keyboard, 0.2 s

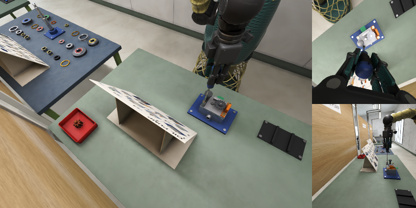R 170 400 352, 0 100 0, 6 0 -100, 31. Base. Camera 674, -7 85 52, 100 8 0

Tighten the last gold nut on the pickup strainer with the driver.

> e23 x31
